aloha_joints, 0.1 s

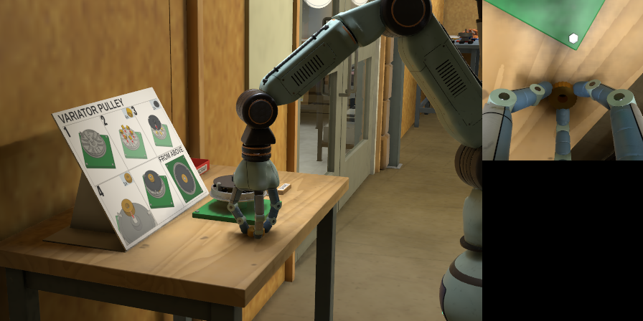R joints -31 18 102 -7 51 -145, 396 241 15, 0 0 -100, -100 0 0, 30, tips 0 -23 147, 20 12 146, -20 12 146. Torso joints 176. Base. Camera -123 1498 486, 39 -89 -23, -92 -40 0
[-0.541, 0.313, 1.782, -0.128, 0.890, -2.527, 0.21, 0.000, -0.023, 0.147, 0.020, 0.012, 0.146, -0.020, 0.012, 0.146, 0.176, 0.000, 0.000, 0.000]

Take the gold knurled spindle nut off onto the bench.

[-0.541, 0.313, 1.784, -0.128, 0.885, -2.527, 0.23, 0.000, -0.025, 0.147, 0.022, 0.013, 0.146, -0.022, 0.013, 0.146, 0.176, 0.000, 0.000, 0.000]
